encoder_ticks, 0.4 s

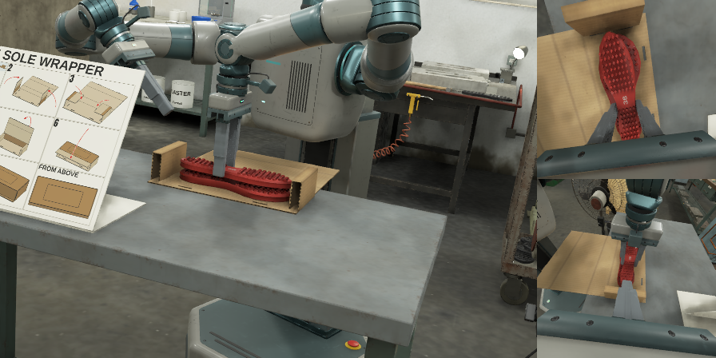R joints 87 38 -73 105 -58 73 -44, 527 -26 969, -24 65 -72, 94 35 0, 0. L joints 117 30 -116 124 -76 69 13, 480 117 863, 0 0 -100, 95 31 0, 43. Torso joints 561. Base. Camera 1619 1090 1278, -77 -57 -27, -62 78 12
3037,2481,1221,3242,1384,2877,1545,0,3381,2395,734,3455,1187,2828,2198,43,561,0,0,2048

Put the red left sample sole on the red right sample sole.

3037,2481,1221,3242,1384,2878,1545,0,3374,2393,731,3455,1179,2824,2202,70,561,0,0,2048
